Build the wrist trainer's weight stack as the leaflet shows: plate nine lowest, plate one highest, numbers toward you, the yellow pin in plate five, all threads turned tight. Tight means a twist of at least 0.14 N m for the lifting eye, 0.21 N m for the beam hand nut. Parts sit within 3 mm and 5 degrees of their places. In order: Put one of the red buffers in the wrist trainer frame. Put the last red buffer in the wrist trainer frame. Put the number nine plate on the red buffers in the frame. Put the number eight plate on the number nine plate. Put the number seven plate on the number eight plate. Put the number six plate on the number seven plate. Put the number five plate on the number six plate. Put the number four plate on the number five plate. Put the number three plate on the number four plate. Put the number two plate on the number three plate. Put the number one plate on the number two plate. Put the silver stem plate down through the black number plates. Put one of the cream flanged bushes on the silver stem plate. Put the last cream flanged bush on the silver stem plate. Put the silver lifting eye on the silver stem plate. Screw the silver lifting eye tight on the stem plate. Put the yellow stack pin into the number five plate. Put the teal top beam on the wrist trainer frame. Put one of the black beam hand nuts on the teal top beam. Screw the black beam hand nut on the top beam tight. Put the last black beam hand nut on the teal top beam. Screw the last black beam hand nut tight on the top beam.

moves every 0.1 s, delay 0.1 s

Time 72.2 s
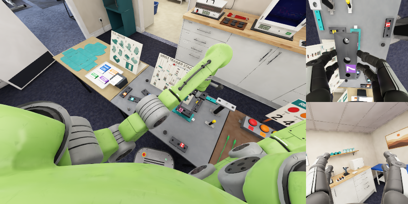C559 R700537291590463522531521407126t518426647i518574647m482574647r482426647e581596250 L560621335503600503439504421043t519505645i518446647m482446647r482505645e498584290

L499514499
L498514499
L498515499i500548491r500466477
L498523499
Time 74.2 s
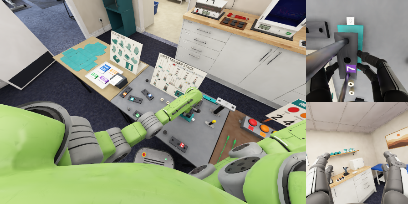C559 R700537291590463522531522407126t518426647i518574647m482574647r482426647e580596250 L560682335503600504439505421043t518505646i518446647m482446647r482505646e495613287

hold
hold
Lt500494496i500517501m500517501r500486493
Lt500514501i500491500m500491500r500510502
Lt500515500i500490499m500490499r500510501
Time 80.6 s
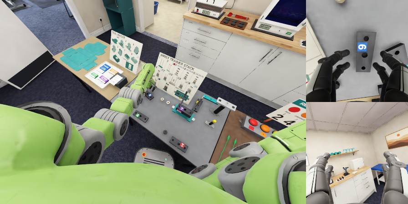C559 R700536291590463522531522407126t518426647i518574647m482574647r482426647e582596250 L492688392499600499423499436072t518566647i518478647m482478647r482557649e471606321

Lr500507498
hold
L499501499
L500506499
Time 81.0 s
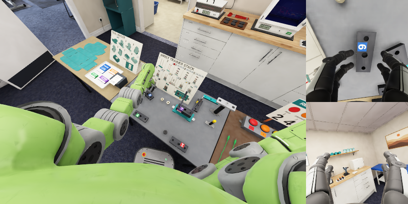C559 R700536291590463522531522407126t518426647i518574647m482574647r482426647e582596250 L492688392499600499423499436065t518566647i518485647m482485647r482563647e471606321

L500511498
L500513498501501500500
L500511499
L500508498
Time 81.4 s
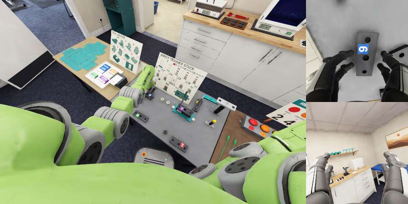C559 R700536291590463522531522407126t518426647i518574647m482574647r482426647e582596250 L493693392499600500423499437065t518566647i518485647m482485647r482564647e472606322

L500505499
hold
L499500499
hold
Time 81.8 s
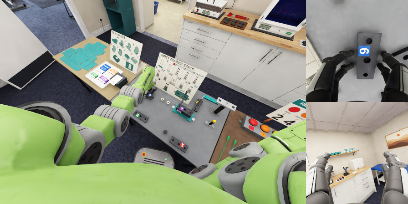C559 R700536291590463522531522407126t518426647i518574647m482574647r482426647e582596250 L493695392499600500422499437065t518566647i518486646m482485647r482564647e472606323

L499500498
hold
Lt500489500i500503500m500503500r500497500
Lt500484500i500505500m500505500r500495500
Lt500486500m500505500r500495500
Lt500494500i500505500m500505500r500495500
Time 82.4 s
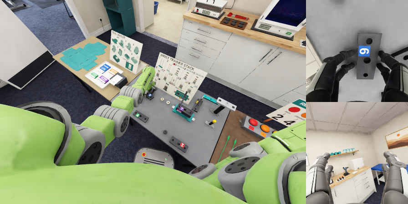C559 R700536291590463522531522407126t518426647i518574647m482574647r482426647e582596250 L493695392499600500422500437053t518557647i518488646m482488647r482561647e472606322

Li500505500m500505500r500495500
Li500499500m500505500r500495500
Li500499500m500500499r500495500
Lt500489500i500508497m500508497r500491501
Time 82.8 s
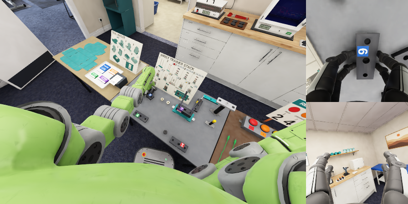C559 R700536291590463522531522407126t518426647i518574647m482574647r482426647e582596250 L493695392500600500422500437048t518554647i518490647m482492647r482556646e472606323

Lt500476498i500525487m500524487r500473499
Lt500465495i500538475m500537475r500456494
Lt500462493i500541471m500540470r500451491
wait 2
L499492499i500540472
L499483499
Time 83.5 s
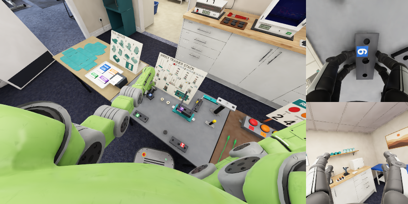C559 R700536291590463522531522407126t518426647i518574647m482574647r482426647e582596250 L493695392499600500423499437043t518550646i518491646m482493646r482552647e472606322

L499470500
L500462499500501500500
L504458496500505500500
L509459494500511500500
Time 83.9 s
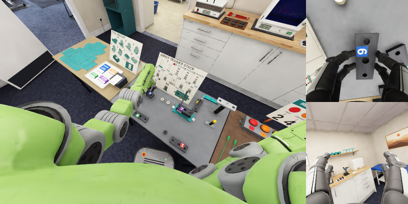C559 R700536291590463522531521407126t518426647i518574647m482574647r482426647e582596250 L493686391500600500422500437043t518550646i518491646m482493646r482552647e471607318

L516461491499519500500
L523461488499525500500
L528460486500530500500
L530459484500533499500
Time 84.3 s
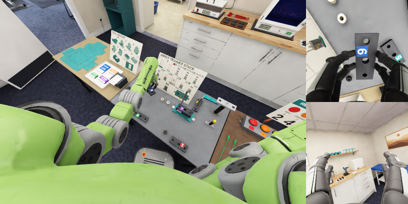C559 R700535291590463522531521407126t518426647i518574647m482574647r482426647e582596250 L499671388500600500410500457043t518550646i518491646m482493646r482552647e474605315

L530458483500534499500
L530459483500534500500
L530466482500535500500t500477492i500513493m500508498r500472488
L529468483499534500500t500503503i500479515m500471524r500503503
